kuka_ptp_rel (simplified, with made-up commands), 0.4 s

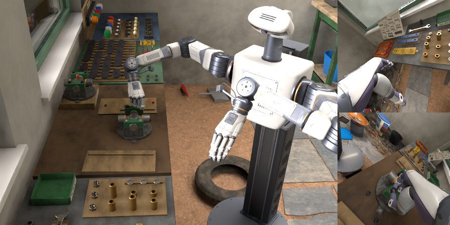R joints 103 120 -111 95 120 -78 -90, 245 -576 98, 0 0 -100, 51 86 0, 4, tips 16 33 106, 18 60 108, 6 43 70, -10 40 62, -21 40 56. L joints 101 35 -80 123 69 -97 85, 475 74 300, 0 0 -100, -100 0 0, 96, tips 15 12 123, 21 -106 124, 4 -106 125, -13 -107 122, -28 -104 102. Torso joints 686. Base. Camera 1380 623 1085, -64 -56 -52, -67 75 1

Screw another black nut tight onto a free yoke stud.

R: PTP_REL {A1 -3.01, A2 6.46, A3 1.80, A4 7.33, A5 -3.72, A6 14.07, A7 19.62}
R: GRIP(0.0)
R: SET_index({index_x 0.4, index_y -0.8, index_z -1.0})
R: SET_middle({middle_x 0.0, middle_y 0.1, middle_z -2.9})
R: SET_ring({ring_x 0.1, ring_y 0.9, ring_z -3.0})
R: SET_little({little_x -0.4, little_y -0.3, little_z -2.6})
L: PTP_REL {A1 -0.03, A2 0.10, A3 0.01, A4 -0.01, A5 0.00, A6 0.06, A7 -0.09}
